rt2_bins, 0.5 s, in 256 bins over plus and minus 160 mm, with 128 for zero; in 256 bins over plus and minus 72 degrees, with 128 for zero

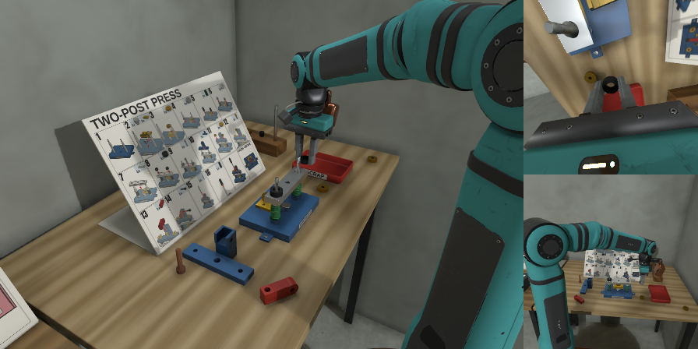R 335 -459 87, 0 0 -100, 94 -34 0, 26. Camera 245 383 530, 20 -84 -51, -97 -24 1

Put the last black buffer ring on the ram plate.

0 132 181 180 128 129 133 255
